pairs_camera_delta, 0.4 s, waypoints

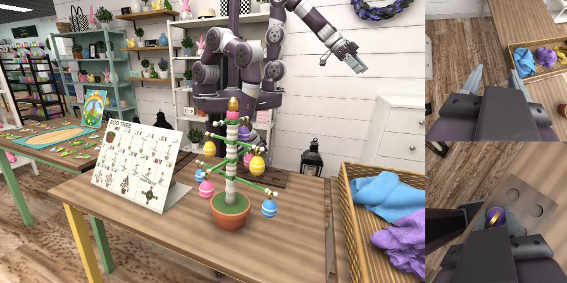R 247 92 995, 51 73 46, 32 33 -89, 39. L 630 -307 888, 51 82 -27, -74 25 -63, 60. Base. Camera 1269, -1 -93 -36

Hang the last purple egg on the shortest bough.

R: position x=+21 y=-43 z=-51 rotation rx=+0.1 ry=+0.7 rz=+0.4 grip=-10 | L: position x=+0 y=+0 z=+0 rotation rx=+0.1 ry=+0.3 rz=-0.1 | base forward=+0 left=+0 turn_left=+0.0
